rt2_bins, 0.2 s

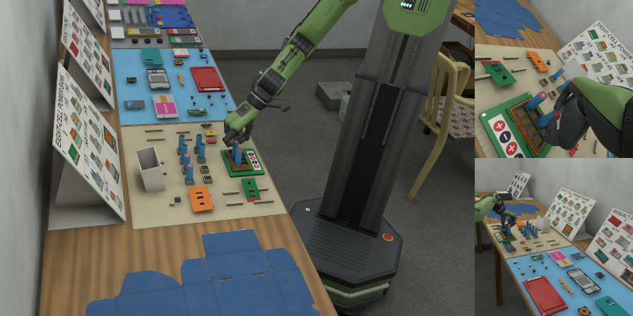R 467 -380 64, -3 -11 -99, 88 -48 3, 10, tips 18 29 107, 18 63 108, 7 45 62, -10 43 55. Base. Camera 1647 34 922, -77 -26 -59, -39 92 10

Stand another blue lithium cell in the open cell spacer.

0 128 128 128 128 128 128 222 128 128 128 128 129 128 128 128 130 128 127 130 128 128 128
